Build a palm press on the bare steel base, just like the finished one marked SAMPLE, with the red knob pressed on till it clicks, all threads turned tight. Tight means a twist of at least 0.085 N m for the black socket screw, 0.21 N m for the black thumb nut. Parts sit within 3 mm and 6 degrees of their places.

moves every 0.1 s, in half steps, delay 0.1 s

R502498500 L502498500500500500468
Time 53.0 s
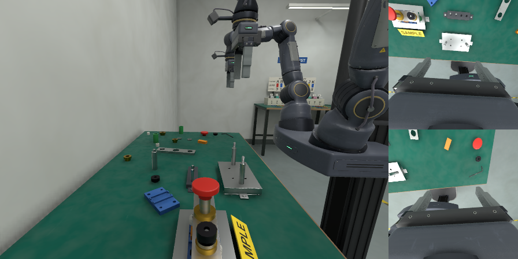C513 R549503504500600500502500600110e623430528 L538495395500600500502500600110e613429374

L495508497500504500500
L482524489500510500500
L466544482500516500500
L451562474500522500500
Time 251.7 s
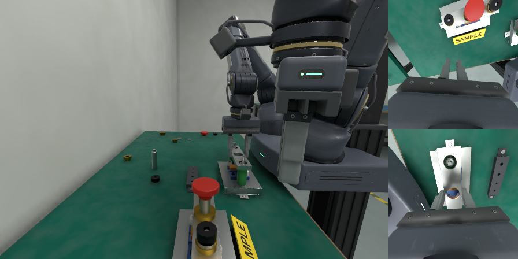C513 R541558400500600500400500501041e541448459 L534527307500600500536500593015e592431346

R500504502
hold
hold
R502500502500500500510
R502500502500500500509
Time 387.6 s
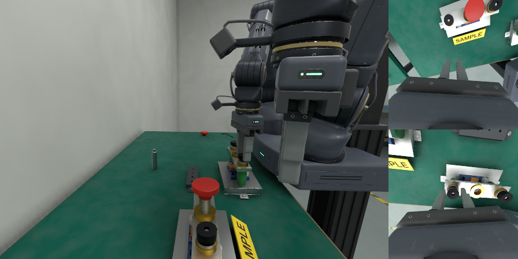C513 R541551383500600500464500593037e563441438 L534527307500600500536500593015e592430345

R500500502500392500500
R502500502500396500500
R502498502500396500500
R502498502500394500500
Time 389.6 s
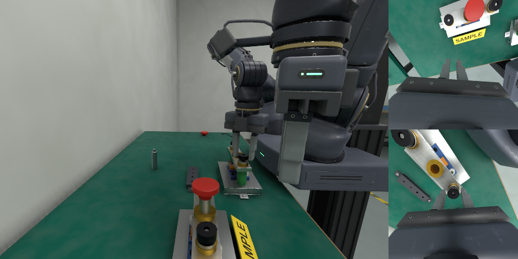C513 R541551383500600500588500453037e530461454 L534527307500600500536500593015e592430345

R502498502500458500500
hold
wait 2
R502500502500500500463
hold
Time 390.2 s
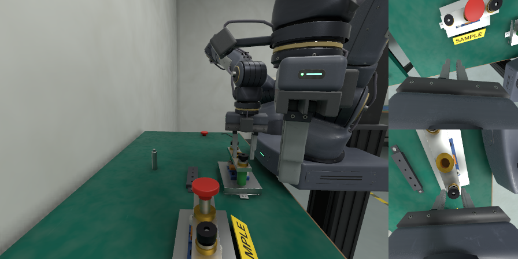C513 R541551383500600500598500480037e528465455 L534527307500600500536500593015e592430345

hold
R502498502
hold
hold
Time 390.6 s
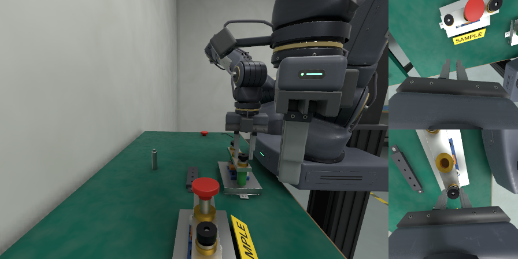C513 R541552383500600500598500480029e528465455 L534527307500600500536500593015e592430345

R500498502500524502500
R500498502500566502500
R500498502500596502500
R500498502500606502500
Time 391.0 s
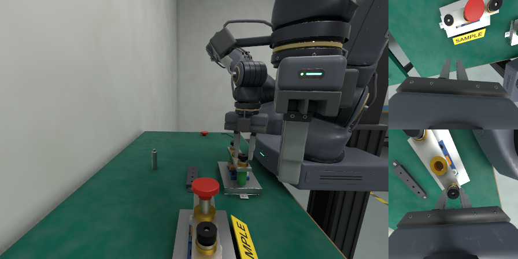C513 R541552383500600500587500451029e529463454 L534527307500600500536500593015e592430345

R500498502500608502500
R500498502500608502500e523476490
R500498502500606502500
R500498502500608502500
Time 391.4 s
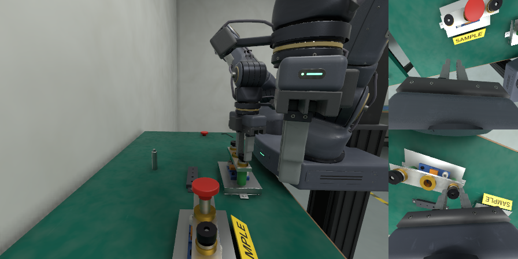C513 R541552383500600500517500401029e535456452 L534527307500600500536500593015e592430345

R500498502500608502500
R500498502500606500500
R500498502500606500500
R500498502500606500500
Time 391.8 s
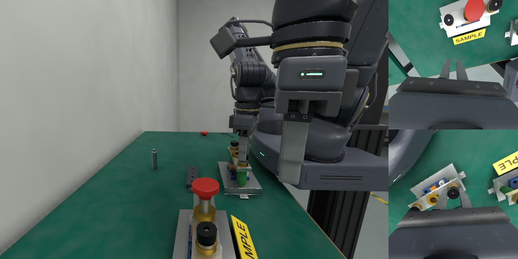C513 R541552383500600500441500419029e542450449 L534527307500600500536500593015e592430345

R501498504500606500500
R501498504500606500500
R501498504502606500500
R501498504502608500500
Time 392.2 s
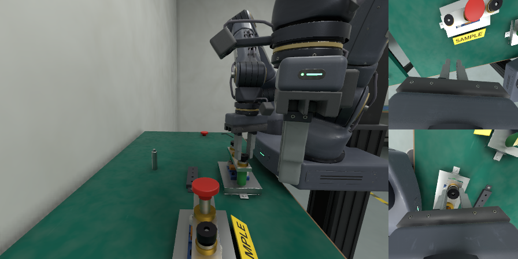C513 R541552383500600499401500484029e549446446 L534527307500600500536500593015e592430345

R501498504502608500500
R501498504500606500500
R501498504500610500500
R501498504500610500500
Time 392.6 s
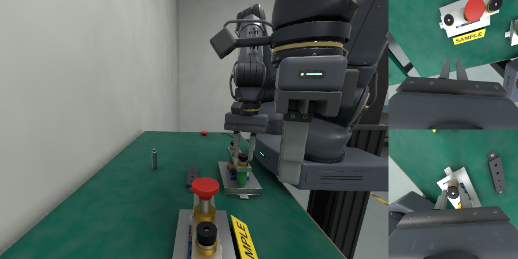C513 R541552383500600500414500551029e555444443 L534527307500600500536500593015e592430345

R501498504502608500500
R501498504502606500500
R503498504500606500500
R503498504500606502500
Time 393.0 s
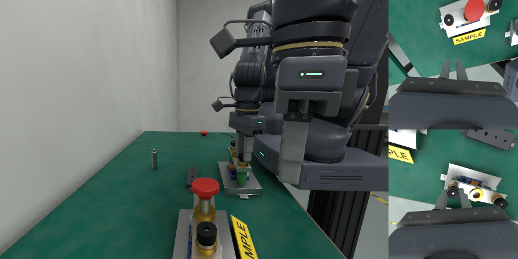C513 R541552383501600500476500597029e563442438 L534527307500600500536500593015e592430345

R502498502500608502500
R502498502500608500500
R502498502500606500500
R500498502500608500500
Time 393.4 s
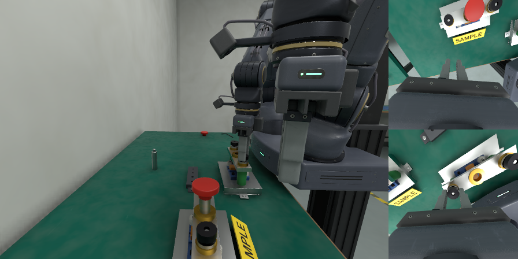C513 R541552383500600500562500579029e574441432 L534527307500600500536500593015e592430345

R500498502500604500500
R500498502500608500500
R500498502500584500500
R500498502502540500500
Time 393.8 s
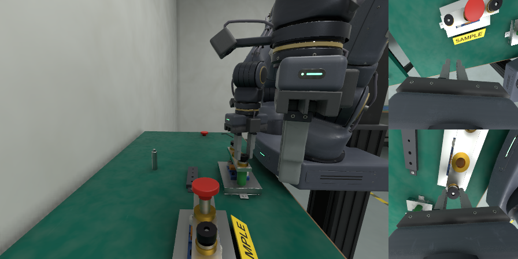C513 R541552383500600499598500519029e581442428 L534527307500600500536500593015e592430345

hold
R500498502500500500500
hold
hold
R500498502500500500510
R500498502500500500508
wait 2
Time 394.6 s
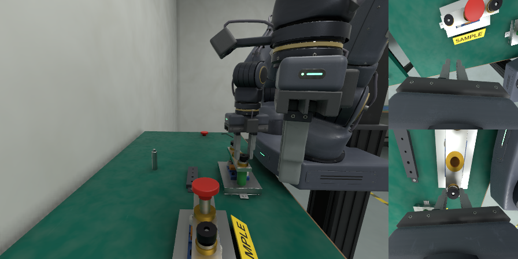C513 R541552383500600500599500513029e582443427 L534527307500600500536500593015e592430345

hold
hold
R502498502500476500500
R502500502500434500500
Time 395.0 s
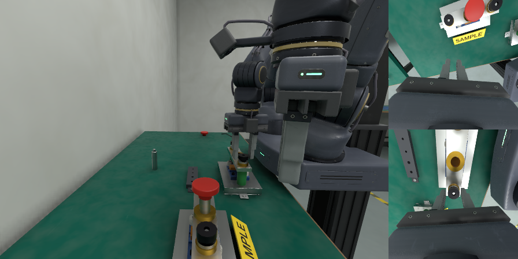C513 R541552383500600500599500514037e582443427 L534527307500600500536500593015e592430345

R502500502500402500500
R502498502500394500500
R502498502500394500500
R502498502500392500500
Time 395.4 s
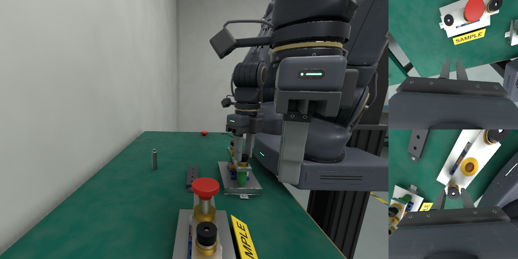C513 R541552383500600500567500575037e573441432 L534527307500600500536500593015e592430345

R502500502500392500500
R502498502500394500500
R501498504500396500500
R501498504500394500500
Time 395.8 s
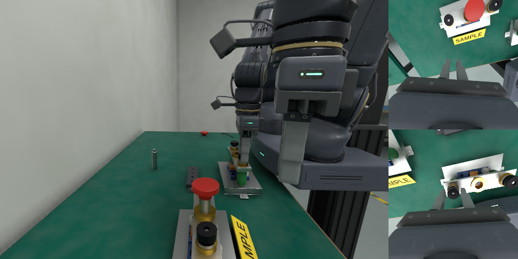C513 R541552383500600500503500600037e567441436 L534527307500600500536500593015e592430345

R502500502500392500500
R502500502500392500500
R502500502500392500500
R502498502500394500500
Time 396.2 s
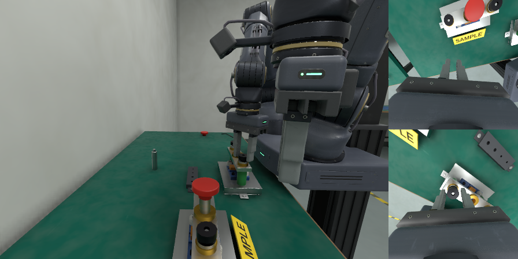C513 R541552383499600500431500572037e559443441 L534527307500600500536500593015e592430345

R502498502500394500500
R502498502500394500500
R502500502500394500500
R502500502500394500500
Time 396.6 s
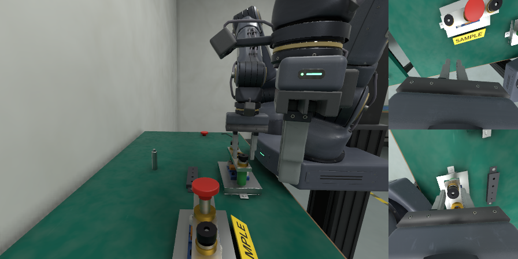C513 R541552383500600500400500492037e549446446 L534527307500600500536500593015e592430345

R500500502500392500500
R500498502500394500500
R502498502500392500500
R502498502500392500500
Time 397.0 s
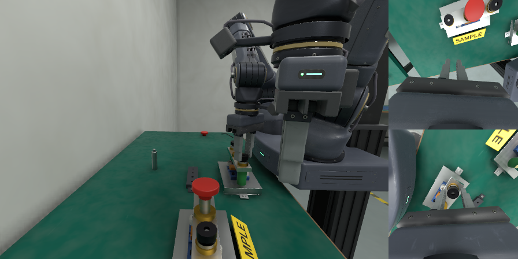C513 R541552383500600500435500424037e542451449 L534527307500600500536500593015e592430345

R502500502500392500500
R502500502500392500500
R502500502500392500500
R500498502498394500500
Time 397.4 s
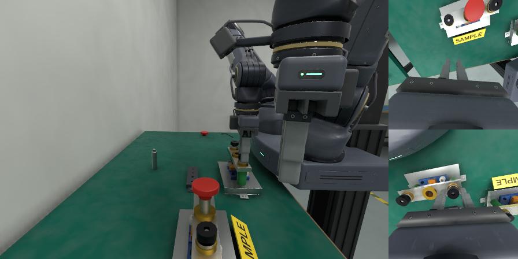C513 R541552383500600500500500400037e537455451 L534527307500600500536500593015e592430345

R502498502498392500500
R503498504500392502500
R502500502500394502500e473534509
R502500502500394500500
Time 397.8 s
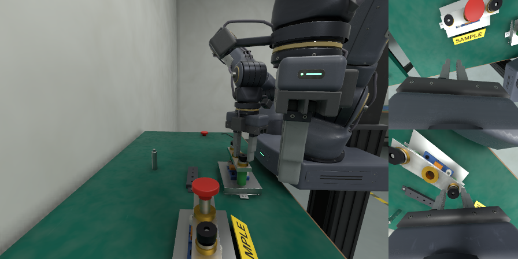C513 R541552383499600500577501437037e530462454 L534527307500600500536500593015e592430345

R500500502500416500500
R500498502500460500500
hold
hold
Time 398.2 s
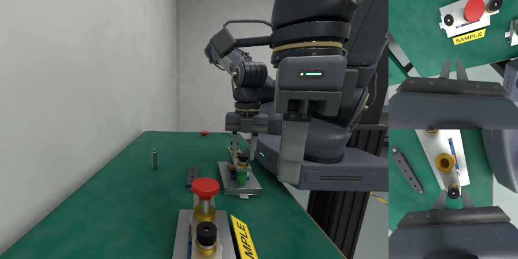C513 R541552383500600500598500480037e527465455 L534527307500600500536500593015e592430346

R502498502500500500463
hold
hold
hold
hold
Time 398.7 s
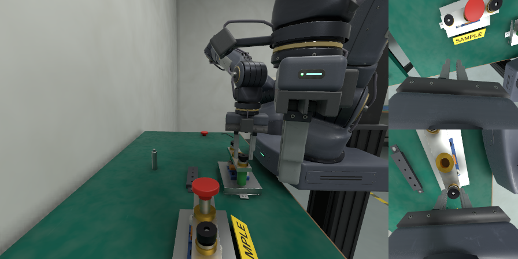C513 R541552383500600500598500480028e527465455 L534527307500600500536500593015e592430346

hold
R502500502500508500500
R502500502500548500500
R502500502500588500500
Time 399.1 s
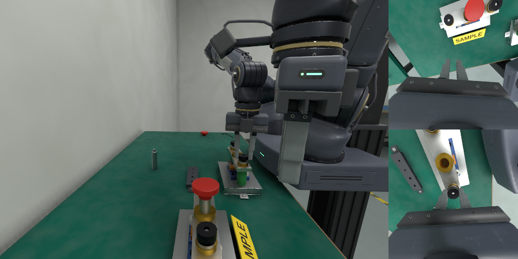C513 R541552383500600500597500474027e528464455 L534527307500600500536500593015e592430345

R500500502500608500500
R500500502500610500500
R500500502500614500500
R500500502500614500500
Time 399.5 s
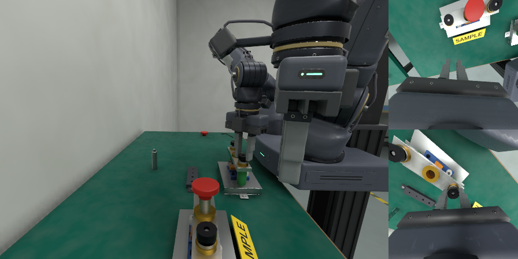C513 R541552383500600500559500419027e532459453 L534527307500600500536500593015e592430345

R500500502500612502500
R500500502500612502500e526476487
R500500502500612502500
R500500502500612502500
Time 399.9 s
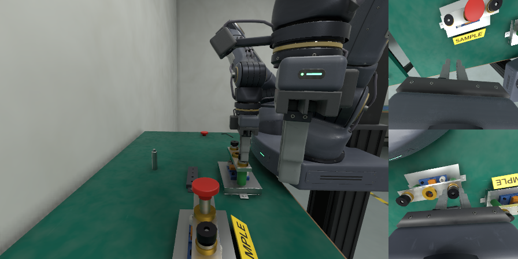C513 R541552383500600500469500405027e540452450 L534527307500600500536500593015e592430345

R500500502500612502500
R500500502500612500500
R500500502500614500500
R500500502500612500500
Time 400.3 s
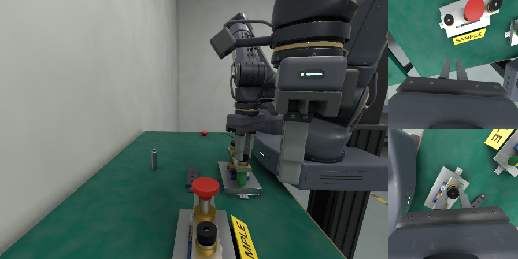C513 R541552383500600500409500458027e547447447 L534527307500600500536500593015e592430345

R500500502500614500500
R501500504500614500500
R501500504500610500500
R501500504500610500500
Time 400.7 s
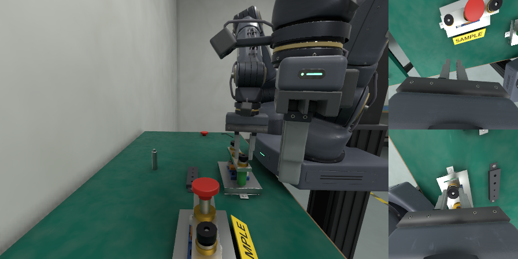C513 R541552383500600500408500539027e555444443 L534527307500600500536500593015e592430345

R500500502502612500500
R502500502500614500500
R502500502500614500500
R502500502500614500500
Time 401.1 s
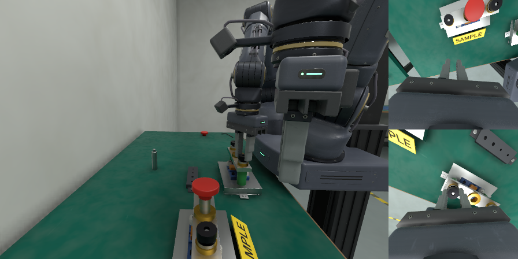C513 R541552383500600500466500594027e564442438 L534527307500600500536500593015e592430345

R502500502500612500500
R502500502500614500500
R500500502500614500500
R500500502500616500500
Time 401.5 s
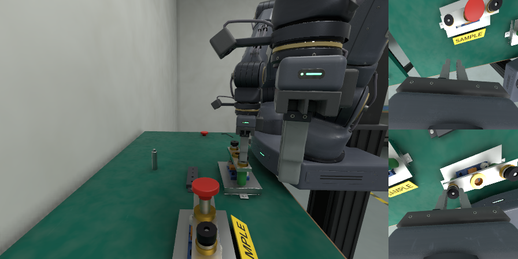C513 R541552383500600500546500589027e572441433 L534527307500600500536500593015e592430345

R500500502500614500500
R500500502500606500500
R500500502502566500500
R500500502502528500500
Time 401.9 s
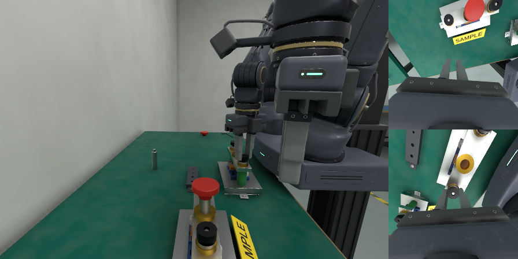C513 R541552383500600500595500532027e580442428 L534527307500600500536500593015e592430345

hold
hold
R500500502500502502511
hold
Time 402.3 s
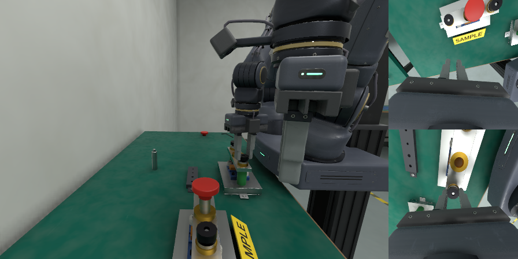C513 R541552383500600500596500527027e580442428 L534527307500600500536500593015e592430345

hold
R502500502500500500500
R502494502
R502476502
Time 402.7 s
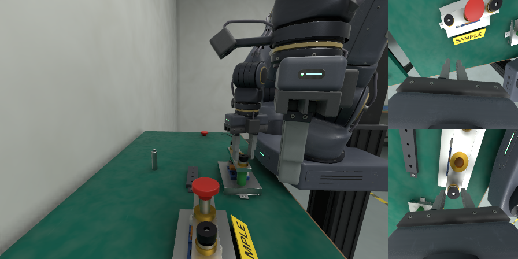C513 R541552383500600500596500526038e580442428 L534527307500600500536500593015e592430345

R497458505500498500500
R471456517500488500500
R438466531500478500500
R416484539500472500500
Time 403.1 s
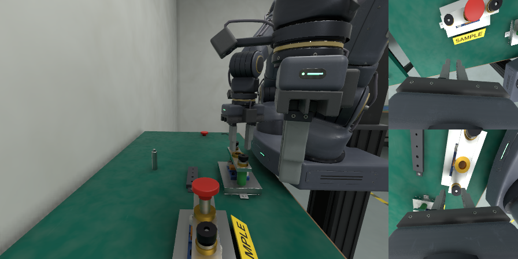C513 R536545385500600500595500532038e580440432 L534527307500600500536500593015e592430345

R406498543500468500500
R402506546500466500500
R401506548500466502500
R401506548500466502500
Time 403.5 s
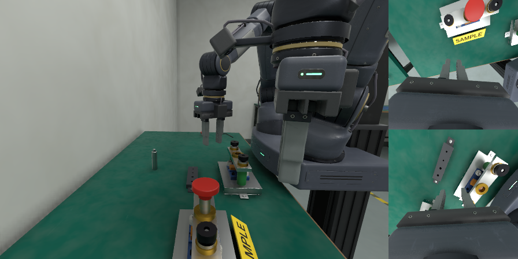C513 R516544394500600500584499554038e566441437 L534527307500600500536500593015e592430345

R402506546500466500500
R399506546498466500500
R402506546498466500500
R399506548500466502500
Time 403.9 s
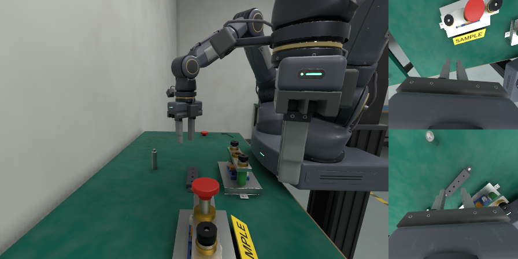C513 R492546405500600500566500575038e548448444 L534527307500600500536500593015e592430345

R401506546500466502500
R404510545500466500500
R412516542500468500500
R440528529500480500500
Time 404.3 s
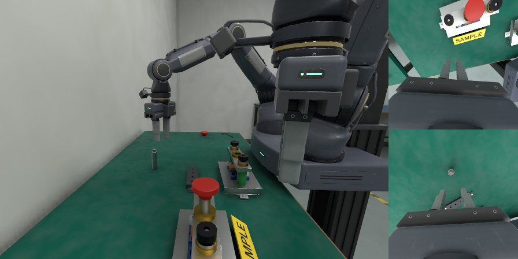C513 R473548414501600500548499588038e537456448 L534527307500600500536500593015e592430345

R470534515498490502500
R493524505
hold
R502500502500500500500
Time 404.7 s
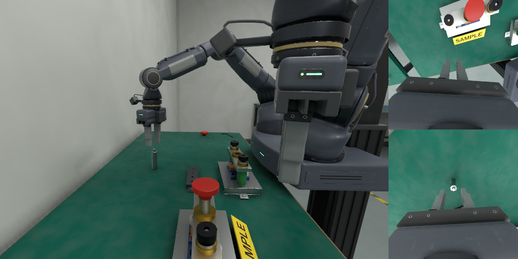C513 R467554417500600500541500591038e531463450 L534527307500600500536500593015e592430346

hold
hold
R504512501
R506526501
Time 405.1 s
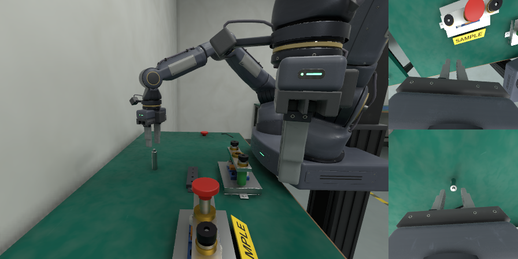C513 R467554417500600500541500591038e531463450 L534527307500600500536500593015e592430345

R504534501
R502532502
R501530504
R503526504
